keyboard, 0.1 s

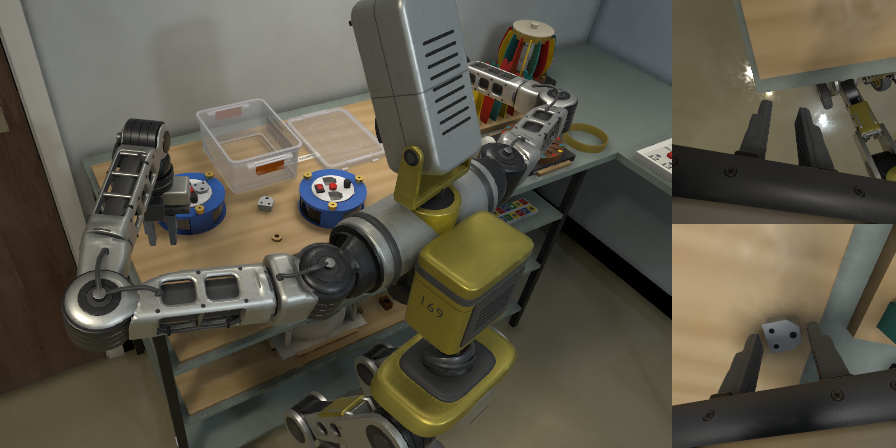R 345 840 1325, 0 100 0, 57 0 82, 45. L -260 716 744, -1 100 0, 99 0 13, 25. Base. Camera 1705, 5 66 75, 100 -7 0

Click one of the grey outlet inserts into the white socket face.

-
